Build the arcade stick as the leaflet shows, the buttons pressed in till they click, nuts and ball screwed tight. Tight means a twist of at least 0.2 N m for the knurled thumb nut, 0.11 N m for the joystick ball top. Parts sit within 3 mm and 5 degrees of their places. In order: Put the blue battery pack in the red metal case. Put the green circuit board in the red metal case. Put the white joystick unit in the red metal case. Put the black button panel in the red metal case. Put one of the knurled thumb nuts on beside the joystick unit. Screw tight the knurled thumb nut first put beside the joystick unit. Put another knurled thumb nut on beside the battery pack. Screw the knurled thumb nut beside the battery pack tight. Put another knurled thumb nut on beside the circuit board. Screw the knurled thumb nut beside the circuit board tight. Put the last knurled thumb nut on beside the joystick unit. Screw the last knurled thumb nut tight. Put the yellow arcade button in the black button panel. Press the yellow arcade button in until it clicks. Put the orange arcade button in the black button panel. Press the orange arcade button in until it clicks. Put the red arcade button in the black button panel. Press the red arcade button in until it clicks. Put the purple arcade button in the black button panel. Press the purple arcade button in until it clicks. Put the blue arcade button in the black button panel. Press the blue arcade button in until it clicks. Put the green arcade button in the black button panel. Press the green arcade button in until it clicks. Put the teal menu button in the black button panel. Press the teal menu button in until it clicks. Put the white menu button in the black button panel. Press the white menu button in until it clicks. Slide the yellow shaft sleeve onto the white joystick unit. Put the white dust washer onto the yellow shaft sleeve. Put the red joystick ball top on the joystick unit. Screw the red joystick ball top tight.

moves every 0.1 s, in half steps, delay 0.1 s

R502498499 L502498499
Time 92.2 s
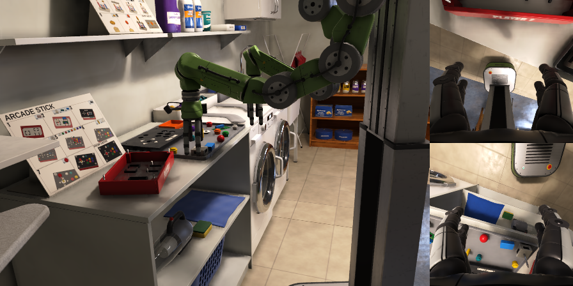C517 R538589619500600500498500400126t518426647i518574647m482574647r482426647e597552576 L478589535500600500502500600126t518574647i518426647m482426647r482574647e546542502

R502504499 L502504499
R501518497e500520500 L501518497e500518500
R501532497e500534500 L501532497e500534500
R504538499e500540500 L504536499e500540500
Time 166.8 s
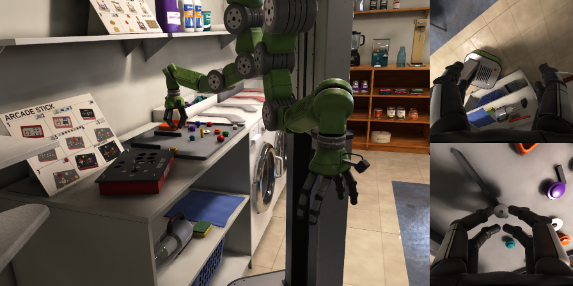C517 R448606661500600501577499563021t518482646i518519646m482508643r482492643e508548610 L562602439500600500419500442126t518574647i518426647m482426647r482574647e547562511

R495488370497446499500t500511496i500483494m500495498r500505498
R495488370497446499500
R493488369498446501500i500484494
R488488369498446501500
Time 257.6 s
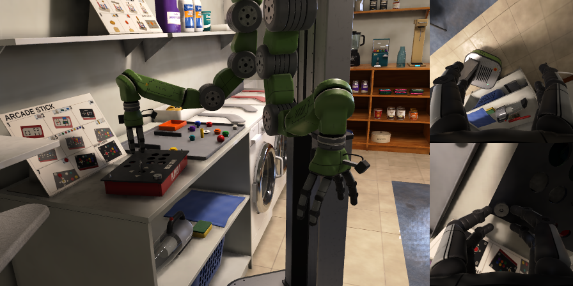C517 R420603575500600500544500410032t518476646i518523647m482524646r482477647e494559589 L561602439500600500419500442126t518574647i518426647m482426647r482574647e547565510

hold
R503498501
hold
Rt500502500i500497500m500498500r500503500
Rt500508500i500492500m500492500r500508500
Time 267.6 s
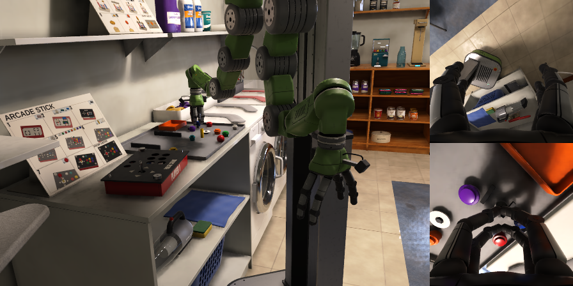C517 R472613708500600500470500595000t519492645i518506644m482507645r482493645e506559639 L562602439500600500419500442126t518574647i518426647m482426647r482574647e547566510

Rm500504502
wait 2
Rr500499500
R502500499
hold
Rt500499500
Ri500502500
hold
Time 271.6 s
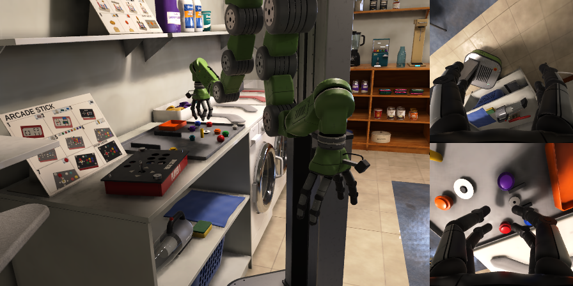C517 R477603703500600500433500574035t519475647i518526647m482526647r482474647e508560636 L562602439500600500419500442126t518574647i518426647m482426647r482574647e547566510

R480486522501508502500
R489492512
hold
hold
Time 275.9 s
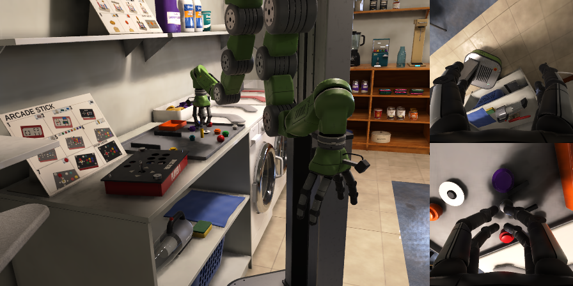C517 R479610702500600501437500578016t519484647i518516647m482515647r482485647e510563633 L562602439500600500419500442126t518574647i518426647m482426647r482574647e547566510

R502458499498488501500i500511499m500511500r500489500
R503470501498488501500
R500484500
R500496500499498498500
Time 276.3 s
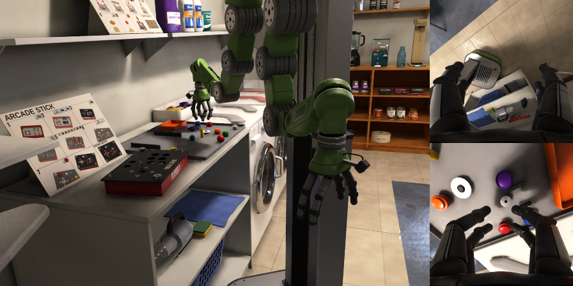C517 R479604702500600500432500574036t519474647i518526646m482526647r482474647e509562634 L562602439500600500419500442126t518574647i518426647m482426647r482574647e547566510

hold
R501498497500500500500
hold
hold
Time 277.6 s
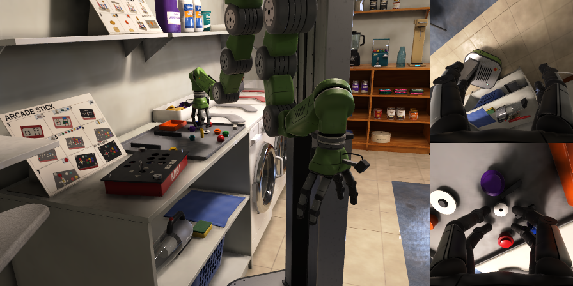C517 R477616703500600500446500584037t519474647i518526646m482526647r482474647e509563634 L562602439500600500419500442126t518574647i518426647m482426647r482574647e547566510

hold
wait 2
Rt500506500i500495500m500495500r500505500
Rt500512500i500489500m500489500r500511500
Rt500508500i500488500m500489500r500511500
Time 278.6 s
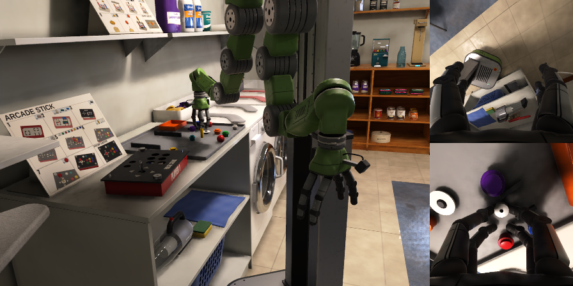C517 R477616703500600500445500584022t519482647i518520647m482516647r482484647e509563633 L562602439500600500419500442126t518574647i518426647m482426647r482574647e547566510

Rt500513495i500481493m500486494r500514494
R501484497
R501458496t500513495i500481493
R497450486500482500500
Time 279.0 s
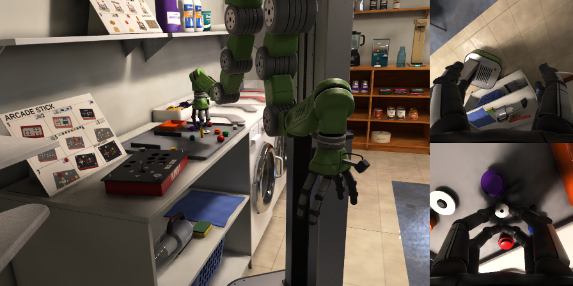C517 R477612703500600500445500584020t519484647i518519646m482506643r482494643e509563634 L562602440500600500419500442126t518574647i518426647m482426647r482574647e547566510

R493466467500450500500
R491482455500426500500
R489490449500418500500
R489494449499416498500
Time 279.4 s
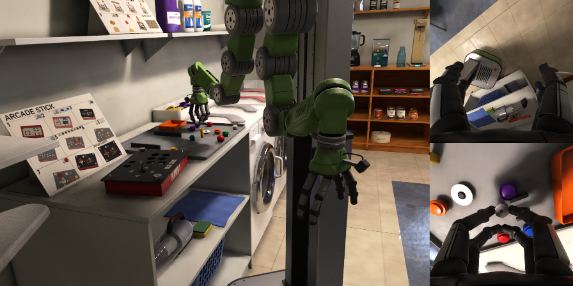C517 R475607696499600501417499556020t519484647i518519646m482506643r482494643e510565628 L562602439500600500419500442126t518574647i518426647m482426647r482574647e547566510

R488494447497416499500
R488494447498416501500
R489496449500416500500
R488496447500416500500
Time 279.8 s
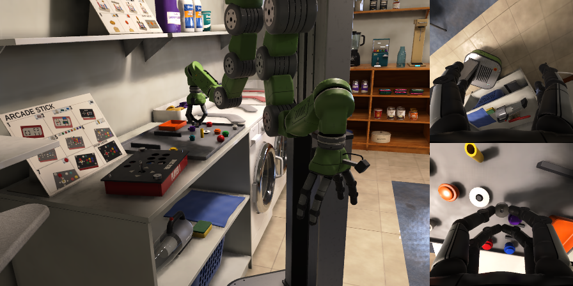C517 R472606684499600500400499495020t519484647i518519646m482506643r482494643e511567620 L562602439500600500419500442126t518574647i518426647m482426647r482574647e547566510

R488494447500418500500
R488494447497416499500
R489496449497416499500
R487496450500416500500
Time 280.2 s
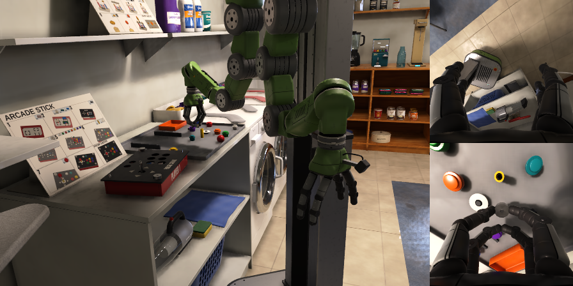C517 R469605672500600500427500431020t519484647i518519646m482506643r482494643e513567613 L562602439500600500419500442126t518574647i518426647m482426647r482574647e547566510

R486496448500416500500
R488494447500416500500
R491494448498416501500
R489494449498416501500
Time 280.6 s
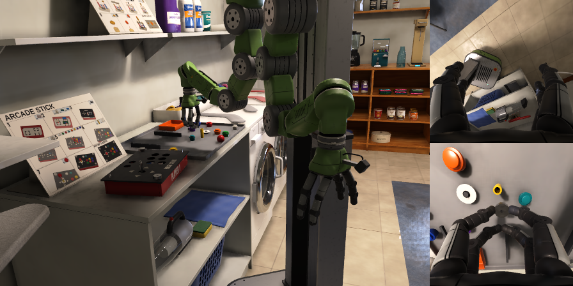C517 R467604662500600501475500403020t519484647i518519646m482506643r482494643e516566607 L562602439500600500419500442126t518574647i518426647m482426647r482574647e547566510

R487496450500416500500
R482496453500416500500
R477496457498416501500
R473494459498416501500
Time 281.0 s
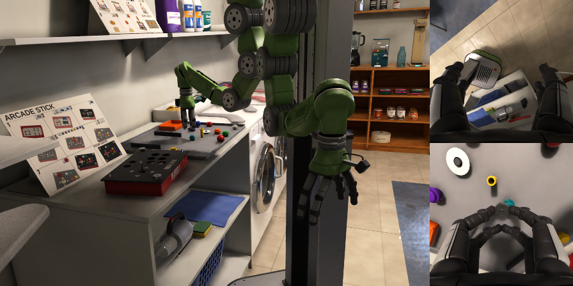C517 R463604651500600500537500407020t519484647i518519646m482506643r482494643e518564602 L562602439500600500419500442126t518574647i518426647m482426647r482574647e547566510

R471494459500418500500
R476496468500436500500
R490498482500468500500
R499498496
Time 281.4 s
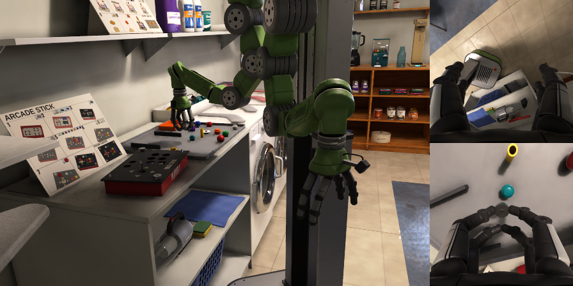C517 R457603644500600500579500438020t519484647i518519646m482506643r482494643e518562601 L562602439500600500419500442126t518574647i518426647m482426647r482574647e547566510

hold
hold
hold
hold
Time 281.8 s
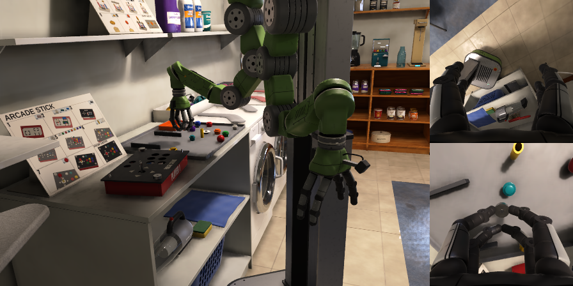C517 R458603644500600500579500439020t519484647i518519646m482506643r482494643e518562601 L562602439500600500419500442126t518574647i518426647m482426647r482574647e547566510

hold
R501500502
hold
R502500499
hold
R499498496500494500500
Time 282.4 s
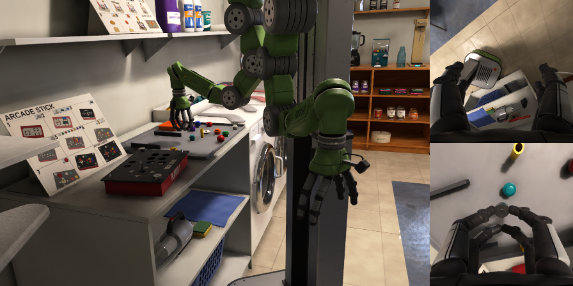C517 R458603644500600500579500439020t519484647i518519646m482506643r482494643e518562601 L562602439500600500419500442126t518574647i518426647m482426647r482574647e547566510

R488496479500466500500
R475496458500434500500
R468494445498418501500
R469494441498416501500
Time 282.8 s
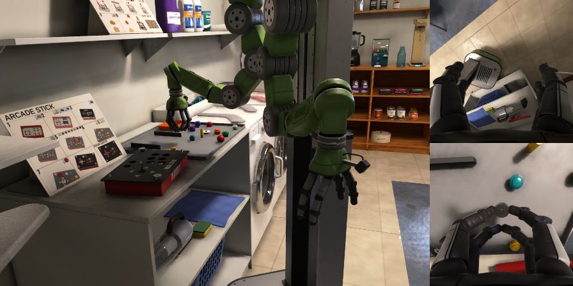C517 R453602636501600500597499476020t519484647i518519646m482506643r482494643e517560600 L562602439500600500419500442126t518574647i518426647m482426647r482574647e547566510

R471494436501416502500
R472494431501416502500
R474494426498416501500
R478494423498418501500
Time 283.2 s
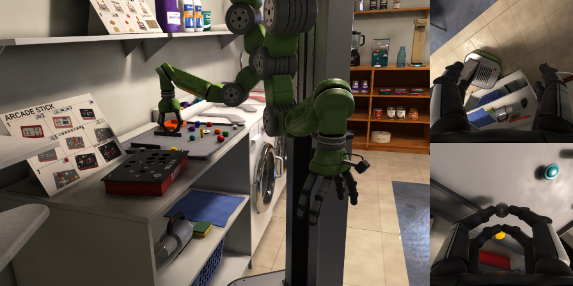C517 R446601621500600500592499538020t519484647i518519646m482506643r482494643e517558598 L562602439500600500419500442126t518574647i518426647m482426647r482574647e547566510

R480494418498416501500
R482494413498416501500
R489496408498416501500
R496494408498418501500
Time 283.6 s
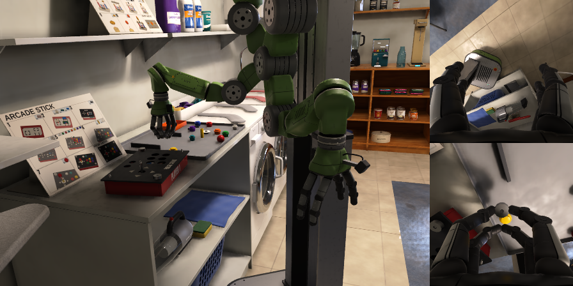C517 R443600602500600500551499586020t519484647i518519646m482506643r482494643e517555595 L562602439500600500419500442126t518574647i518426647m482426647r482574647e547566510

R509494416498418501500
R529494424498418501500
R554494430498418501500
R577496435498420501500
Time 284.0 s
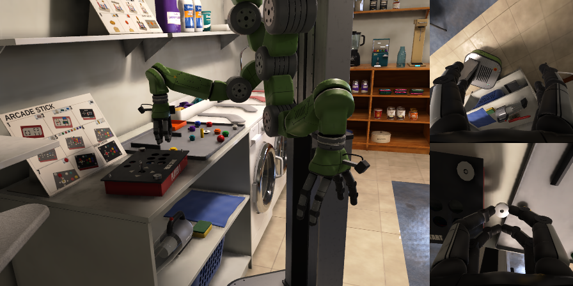C517 R448599585500600501491499600020t519484647i518519646m482506643r482494643e523553594 L561602439500600500419500442126t518574647i518426647m482426647r482574647e547566510

R595496446498430501500
R600496459497446499500
R579498471499458498500
R550498479499468498500
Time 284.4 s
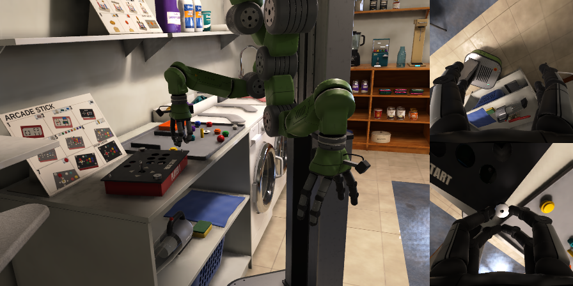C517 R468598575499600501449499586020t519484647i518519646m482506643r482494643e539551599 L562602439500600500419500442126t518574647i518426647m482426647r482574647e547566510

R521500488499482498500
R505500496
hold
hold
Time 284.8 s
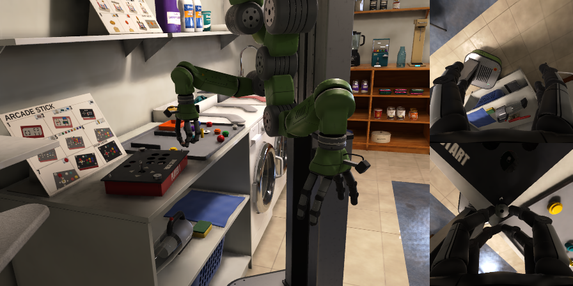C517 R470598574500600500442499582020t519484647i518519646m482506643r482494643e541550600 L562602439500600500419500442126t518574647i518426647m482426647r482574647e547566510

hold
hold
R497502499498494501500
R493502498498486501500
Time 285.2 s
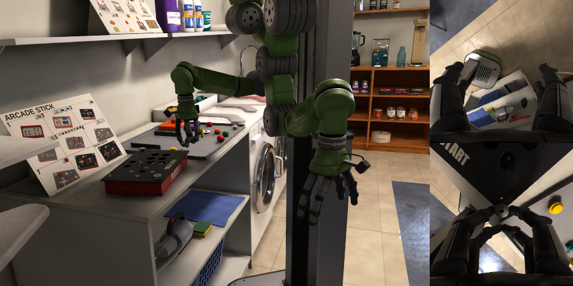C517 R470599573500600500441500581020t519484647i518519646m482506643r482494643e541550600 L562602439500600500419500442126t518574647i518426647m482426647r482574647e547566510

R490502497500484500500
R490502497500484500500
R492504496500482500500
R492502496500484500500
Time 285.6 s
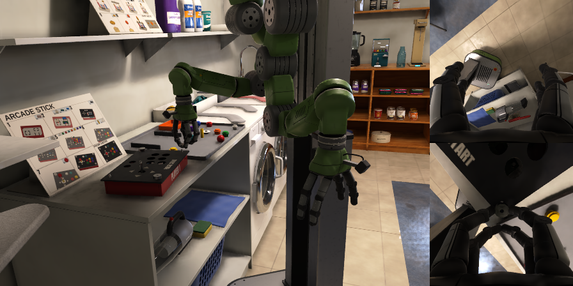C517 R468599573500600500431500572020t519484647i518519646m482506643r482494643e539550599 L562602439500600500419500442126t518574647i518426647m482426647r482574647e547566510

R493504498500488500500
R496506499498492501500
R500508500
R500510500
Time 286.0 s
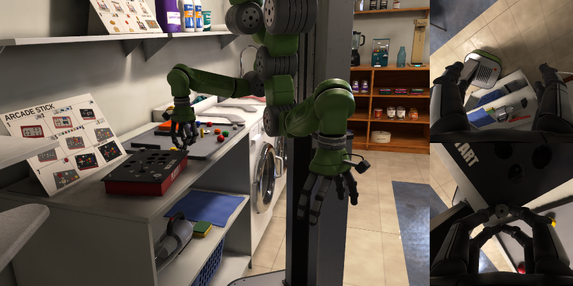C517 R467601572500600499426501568020t519484647i518519646m482506643r482494643e538550599 L562602439500600500419500442126t518574647i518426647m482426647r482574647e547566510

R500510500
R500510500
hold
hold
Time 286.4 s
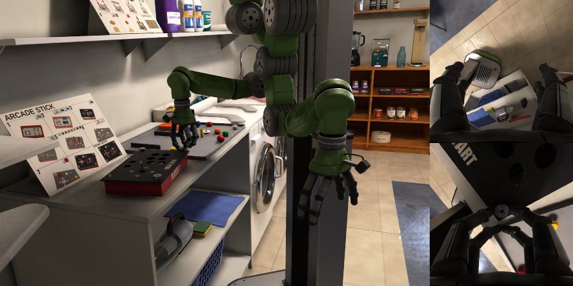C517 R467603572500600499427501568020t518484647i518519646m482506643r482494643e539551599 L562602439500600500419500442126t518574647i518426647m482426647r482574647e547566510

R503500497500524500500
R504500494500550500500
R505500490500578500500
R504500486499598498500
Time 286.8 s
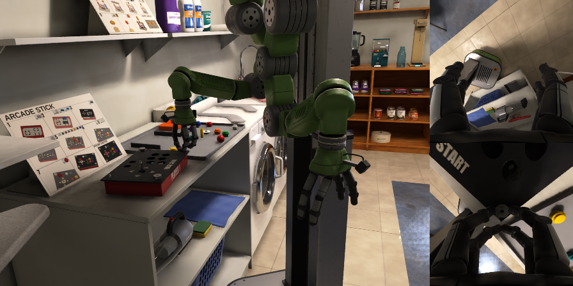C517 R468603571499600499454500589019t518484647i518519646m482506643r482494643e539553599 L562602439500600500419500442126t518574647i518426647m482426647r482574647e547566510

R501500485499608498500
R499500484499610498500
R495500485500610500500
R491500486500610500500
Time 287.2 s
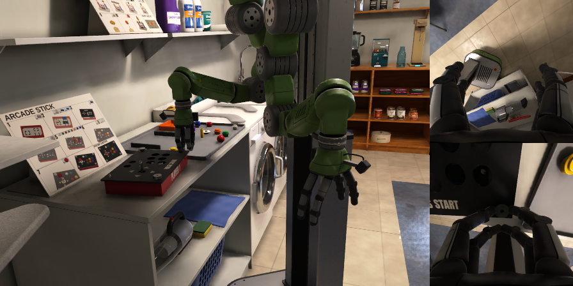C517 R468603567500600499534501594019t518484647i518519646m482506643r482494643e536557599 L562602439500600500419500442126t518574647i518426647m482426647r482574647e547566510

R487500488499612498500
R486500490499612498500
R483500495499610498500
R482502498500610500500
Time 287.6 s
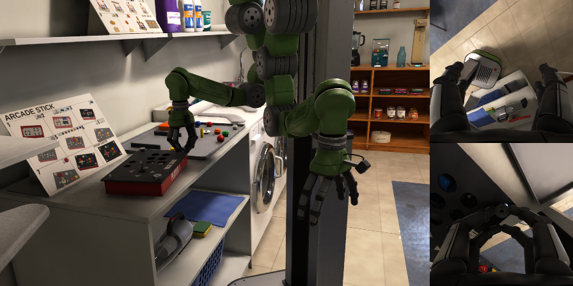C517 R465603565500600499592500539019t518484647i518519646m482506643r482494643e532561597 L562602439500600500419500442126t518574647i518426647m482426647r482574647e547566510

R484500501500610500500
R483500506499610498500e485506493
R484502508499610498500e487498494
R487502511502610499500e490500497
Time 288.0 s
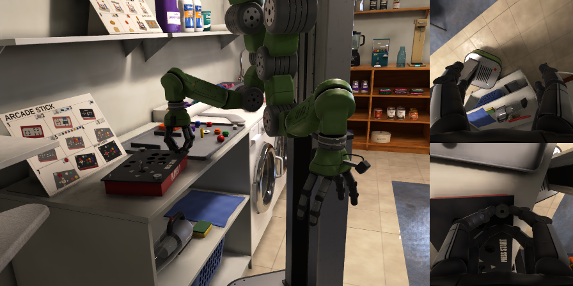C517 R461603565500600499591499458019t518484646i518519646m482506643r482494643e529563595 L562602439500600500419500442126t518574647i518426647m482426647r482574647e547566510

R490500514502610499500e495502498
R491500516500612500500e497502499
R495502517500610500500
R498500520500610500500e504500501
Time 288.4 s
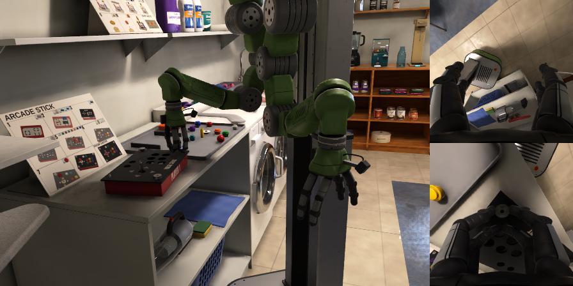C517 R459603568500600500530500404019t518484647i518519646m482506643r482494643e528564595 L562602439500600500419500442126t518574647i518426647m482426647r482574647e547566510

R502500518500610500500e507498502
R506502517500610500500e510500503
R510502516500610500500t500511496i499481493e512500504
R512500515499610498500i499481493e514498504
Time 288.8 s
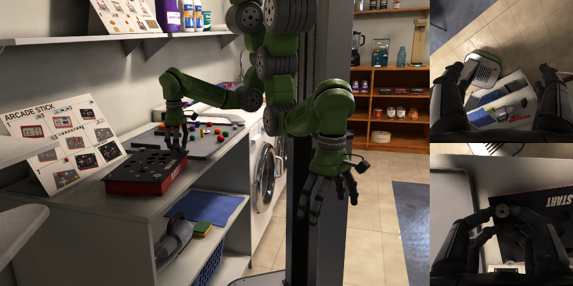C517 R460603572500600500449500414019t518484647i518519646m482506643r482494643e530564595 L562602439500600500419500442126t518574647i518426647m482426647r482574647e547565510

R515502512499610498500i499481493e514502504
R516502509500612500500i499481493e517502505
R517500505500612500500i499481493e517500507
R517500500500606500500i499481493e515500506
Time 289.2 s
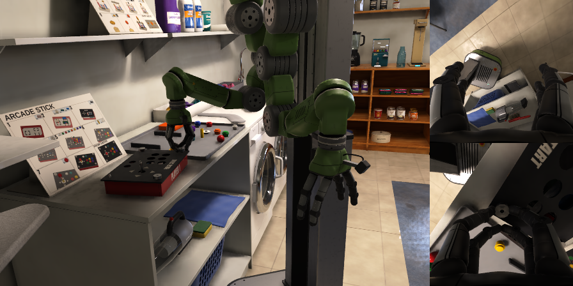C517 R463603574500600499402500480019t518484647i518519646m482506643r482494643e533564596 L562602439500600500419500442126t518574647i518426647m482426647r482574647e547566510

R515502499500588500500i498481493
R510502499499566498500i498481493
R506500498499536498500i498481493
R502500499500512500500i498481493
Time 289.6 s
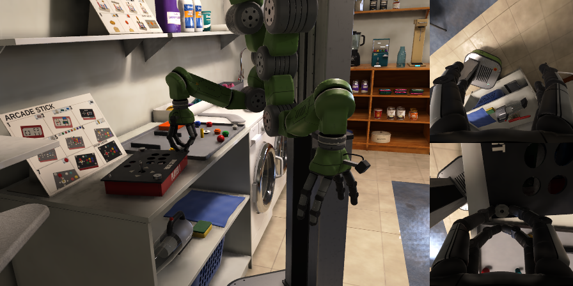C517 R465603573500600499405500530019t518484647i518519646m482506643r482494643e534565597 L562602439500600500419500442126t518574647i518426647m482426647r482574647e547566510

Ri498481493
Rt501512495i498481493
Rt501509497i499485495m500496499r500504499
R500502500502496499500t500503499i499495499m500499500r500501500
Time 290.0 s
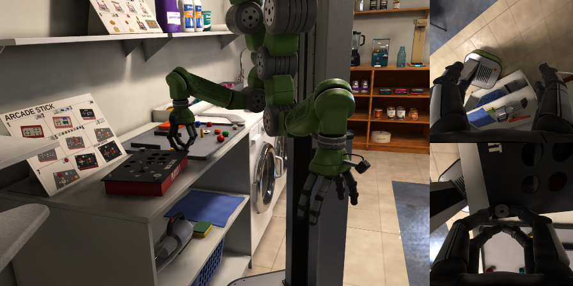C517 R465603573500600499405500530019t518484647i518519646m482506643r482494643e535565597 L562602439500600500419500442126t518574647i518426647m482426647r482574647e547566510

R500502500502492499500t500499500i500501500m500501500r500499500
R498500501500482500500t500499500i500501500m500501500r500499500
R496500501500464500500t500498500i500501500m500502500r500498500
R491502503500430500500t500498500i500502500m500503500r500497500
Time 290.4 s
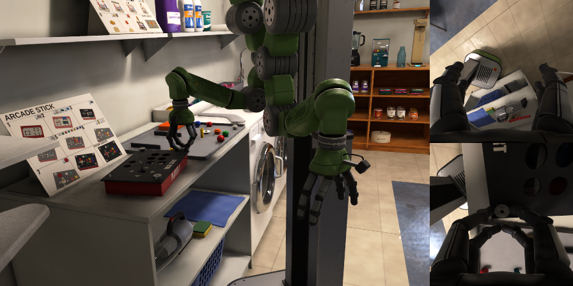C517 R465603573500600500400500508025t518481647i518522647m482508643r482492643e534564597 L562602439500600500419500442126t518574647i518426647m482426647r482574647e547566510

R486500503500400500500t500494500i500505500m500508501r500492501
R483498500500386500500i500506499m500511502r500489502
R483500495498384501500i500503500m500511503r500489503
R487500492499384503500i500499500m500508502r500492502
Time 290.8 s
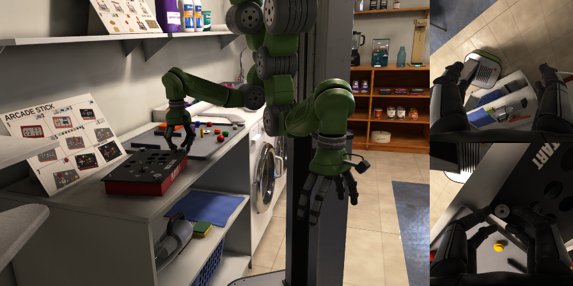C517 R461603573501600499421500439035t518476647i518527646m482518645r482482645e532561596 L562602439500600500419500442126t518574647i518426647m482426647r482574647e547566510

R490498489501386502500i500497500m500505501r500495501e493478498 Le500502500
R493498486501384502500m500503501
R494500483500384500500
R499500484498386501500
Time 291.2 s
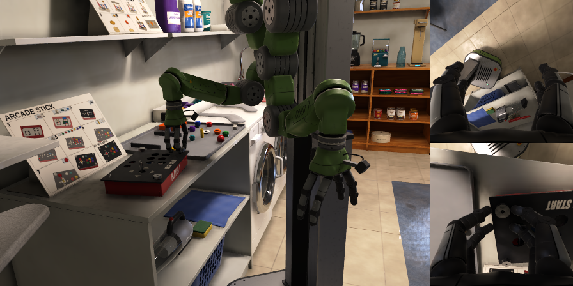C517 R459603569501600500507500400033t518476647i518524647m482523647r482477646e530557595 L562602439500600500419500442126t518574647i518426647m482426647r482574647e547566510

R503498484499384503500
R507498485499384503500r500499501
R510500486500384500500
R513500489500384500500
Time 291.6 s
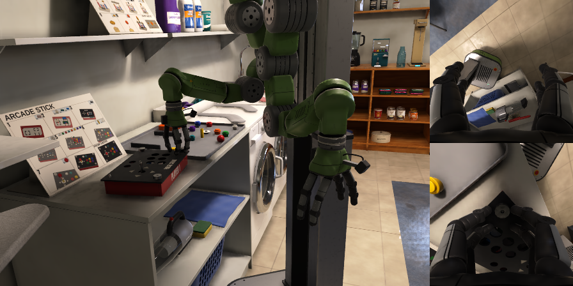C517 R460603566500600500574499433033t518476647i518524647m482524647r482476647e530554596 L562602439500600500419500442126t518574647i518426647m482426647r482574647e547566510

R514500493500384500500
R517500494499386503500
R518500498499386503500
R518498502500384500500
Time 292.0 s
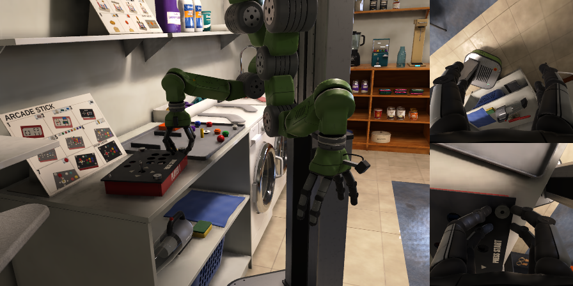C517 R464603565500600499599500513032t518476647i518524647m482524647r482476647e533550597 L562602439500600500419500442126t518574647i518426647m482426647r482574647e547566510

R517498505500384500500e515494507
R516500509498384501500e515508507
R513500512500384500500e515510506
R509500514500384500500e512508504
